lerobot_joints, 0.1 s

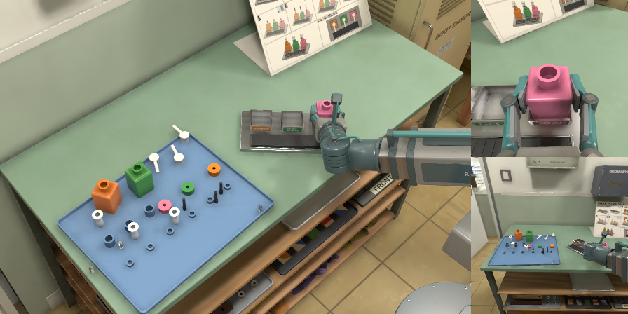R joints -29 71 19 7 -75 -68 -77, 606 72 66, 67 -66 -34, -70 -72 0, 50. Torso joints 612. Base. Camera -8 992 1184, 46 -44 -77, -68 -73 1
{"j1.pos": -28.8, "j2.pos": 71.0, "j3.pos": 18.6, "j4.pos": 7.0, "j5.pos": -75.4, "j6.pos": -68.3, "j7.pos": -76.6, "grip.pos": 52, "t1.pos": 612.1, "forward.pos": 0.0, "left.pos": 0.0, "turn_left.pos": 0.0}

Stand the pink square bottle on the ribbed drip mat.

{"j1.pos": -28.8, "j2.pos": 71.3, "j3.pos": 18.2, "j4.pos": 6.7, "j5.pos": -74.9, "j6.pos": -68.3, "j7.pos": -77.1, "grip.pos": 62, "t1.pos": 612.4, "forward.pos": 0.0, "left.pos": 0.0, "turn_left.pos": 0.0}
